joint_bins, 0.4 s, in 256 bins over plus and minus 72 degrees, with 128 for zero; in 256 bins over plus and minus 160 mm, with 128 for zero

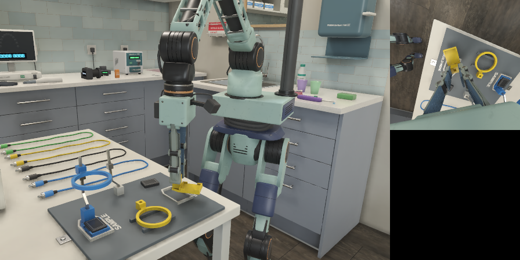R joints 2 45 11 85 -11 51 86, 596 52 70, 1 -1 -100, 96 29 0, 21. Torso joints 393. Camera 1163 403 367, -84 -46 -28, -48 88 2

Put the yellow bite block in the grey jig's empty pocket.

124 125 115 136 140 122 166 0 128
